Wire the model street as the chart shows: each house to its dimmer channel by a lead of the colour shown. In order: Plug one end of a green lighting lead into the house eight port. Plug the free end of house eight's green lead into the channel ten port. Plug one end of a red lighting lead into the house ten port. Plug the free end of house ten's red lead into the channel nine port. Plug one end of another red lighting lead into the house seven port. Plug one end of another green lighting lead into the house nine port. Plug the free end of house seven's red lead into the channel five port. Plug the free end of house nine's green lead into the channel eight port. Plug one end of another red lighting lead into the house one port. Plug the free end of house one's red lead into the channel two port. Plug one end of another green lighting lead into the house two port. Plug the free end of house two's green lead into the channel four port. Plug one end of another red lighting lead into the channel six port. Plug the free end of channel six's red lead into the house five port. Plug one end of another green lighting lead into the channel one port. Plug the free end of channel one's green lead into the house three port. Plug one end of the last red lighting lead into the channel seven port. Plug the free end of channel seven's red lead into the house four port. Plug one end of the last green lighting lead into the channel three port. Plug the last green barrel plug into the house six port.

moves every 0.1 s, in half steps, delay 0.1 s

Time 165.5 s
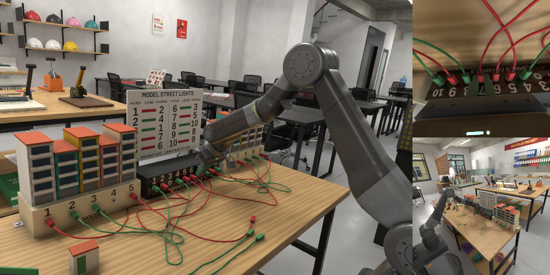C515 R502605504464586536430501428022e562497422

R505492496
R510472490
R518450481498506501500
R533436461500526500500
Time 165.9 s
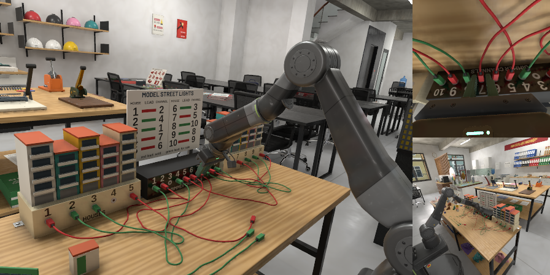C515 R503603503464586536430501428020e563495420

R548436441500548500500
R554456426500558500500
R554482421500560500500
R555500412500562500500
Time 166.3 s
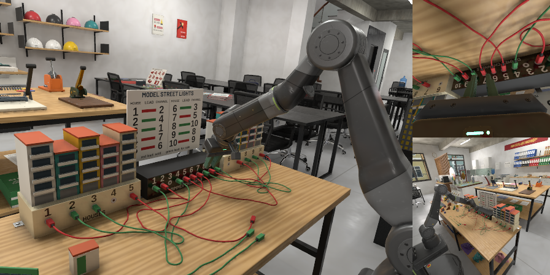C515 R513591490478586545410500456020e571483405

R559502401500568500500
R563504396500570500500
R564506395500572500500
R564512395498572501500
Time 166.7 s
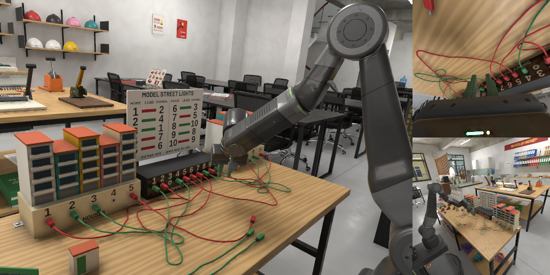C515 R525592469502586550400500503020e574479393

R564516395498570501500
R558520402497564500500
R546522417497556500500
R534520440499542498500
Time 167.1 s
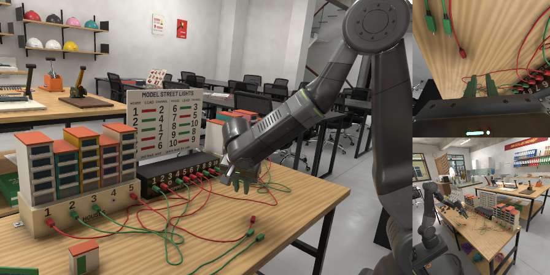C515 R536595450522586545410500545020e574477387

R524516460499526498500
R512508477498514501500
R507504489
hold
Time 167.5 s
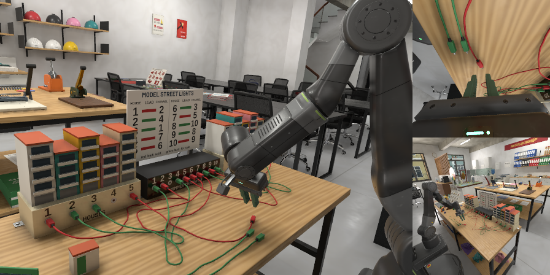C515 R541598440532586539422500563020e573478385

R502500499500502500500
hold
hold
hold
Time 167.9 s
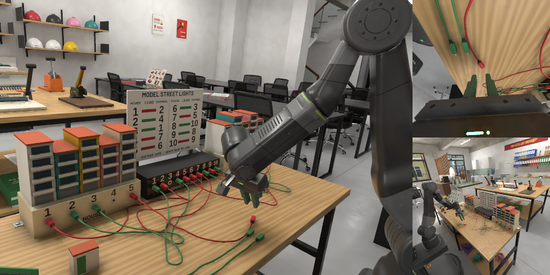C515 R542598440532587539423500564020e572478385

hold
hold
R501500502
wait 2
R503502500500498500500
R508512507500486500500
R514522514500472500500
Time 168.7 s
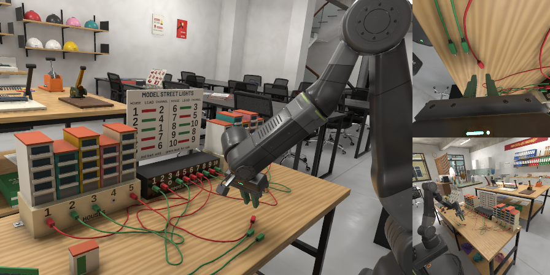C515 R542599440531587539422500563020e572478385

R515534519500460500500
R514542517500456500500
R509544511500464500500
R505542506498476501500
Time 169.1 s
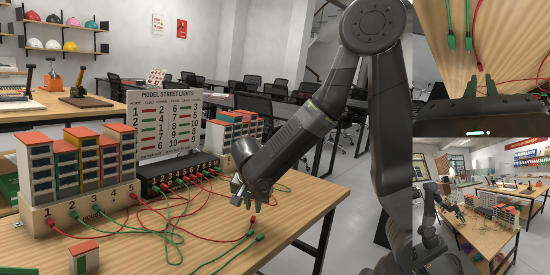C515 R545607444520586546408500539020e571479389

R503534503
R503524500500498500480
R502512499500500500500
hold
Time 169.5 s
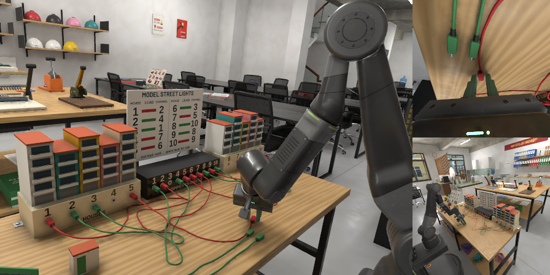C515 R545613445516587547405501532020e568481392

hold
hold
hold
R500470500500498500500
R497438500500494500500
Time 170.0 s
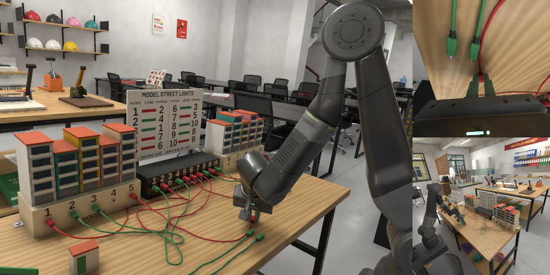C515 R545613445516587547405501532012e569480391

R480408503501482502500
R455398511500470500500
R417420518502464499500
R385456523502462499500
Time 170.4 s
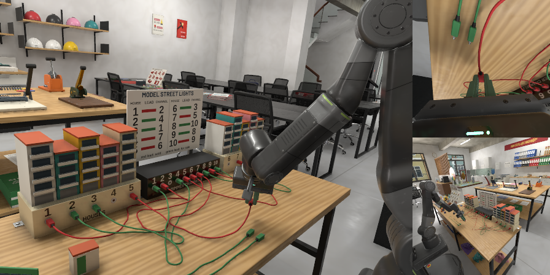C515 R540596446510587549402500519012e581475385

R365486521500462500500
R362496511501460502500
R363500495501460502500
R364500481501460502500
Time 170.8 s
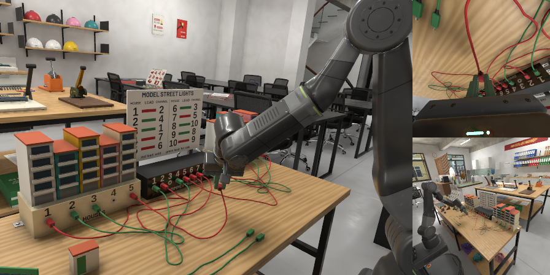C515 R513591450496587550400501492012e573478386

R365500470501460502500
R368498460500460503500
R370498450498460501500
R372500446500462500500
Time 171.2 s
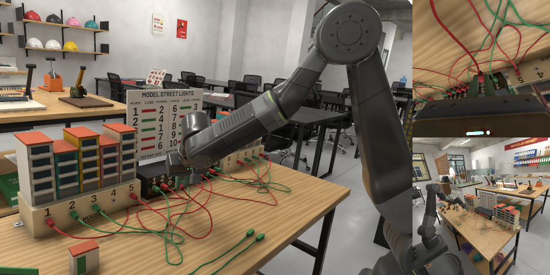C515 R481591443480586546408500460012e557486384

R373508451501462502500
R378518460500462503500
R399544483500464503500
R427566508500470503500
